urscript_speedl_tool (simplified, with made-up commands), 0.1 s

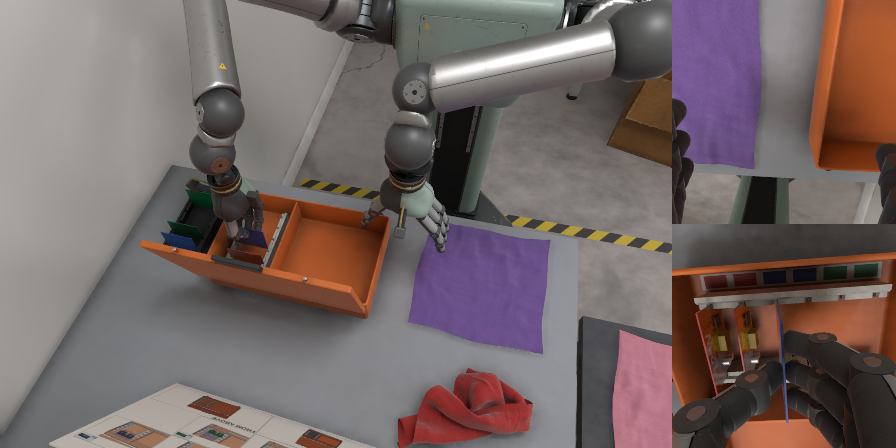R -261 793 530, -1 100 -1, 27 1 96, 0, tips 0 -8 145, 23 8 146, 0 7 147, -23 6 147. L 66 741 478, 0 100 0, -96 0 29, 126, tips 0 76 145, 23 -74 147, 0 -74 147, -23 -74 147. Base. Camera 896, -7 83 55, 100 9 0

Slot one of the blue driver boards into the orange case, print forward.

right: speedl(in_tool([-0.001, -0.005, 0.009, -0.01, -0.01, -0.04]), a=5)
right: rq_move(255)
right: set_thumb([0.000, 0.000, 0.000])
right: set_index([0.000, 0.000, 0.000])
right: set_middle([0.000, 0.000, 0.000])
right: set_ring([0.000, 0.000, 0.000])
left: speedl(in_tool([0.000, 0.000, 0.000, 0.00, 0.00, 0.00]), a=5)
left: rq_move(0)
left: set_thumb([0.000, 0.000, 0.000])
left: set_index([0.000, 0.000, 0.000])
left: set_middle([0.000, 0.000, 0.000])
left: set_ring([0.000, 0.000, 0.000])
set_base([0.000, 0.000, 0.00])
